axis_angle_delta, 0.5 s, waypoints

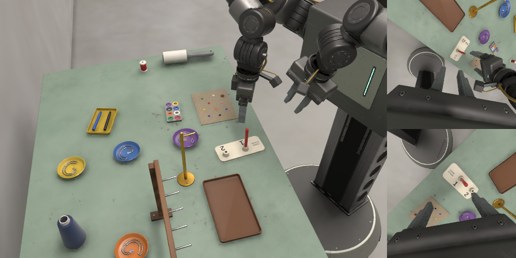R 378 -150 946, 3 -1 -100, 74 68 1, 92. L 359 20 1077, 10 -30 -95, 9 -95 31, 28. Base. Camera 945 485 1713, -36 -61 -71, -84 55 -5

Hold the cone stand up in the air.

right position: -1.6 4.1 -1.7; rotation: -0.04 -0.01 1.00 30.6
left position: 0.6 0.3 0.0; rotation: -0.94 -0.26 0.23 4.4; gripper: 2.5
base: 0.0 0.0 0.0
